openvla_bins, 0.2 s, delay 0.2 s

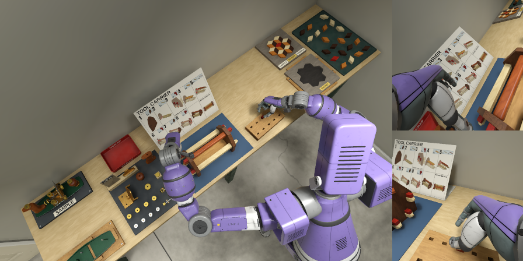R 357 -94 1342, -30 60 74, -63 -71 32, 15, tips 15 26 124, 15 68 125, 6 44 74, -10 40 66. L -83 71 1169, 8 36 93, 12 92 -37, 60, tips 15 4 124, 15 -98 125, 6 -43 74, -10 -40 66. Base. Camera 1349, -8 -36 -93

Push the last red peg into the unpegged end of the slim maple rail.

129 129 133 128 128 128 39 128 128 128 128 128 128 128 128 128 128 128 128 128 128 128 128 128 128 158 128 128 128 128 128 128 128 128 128 128 128 128 128 128 128
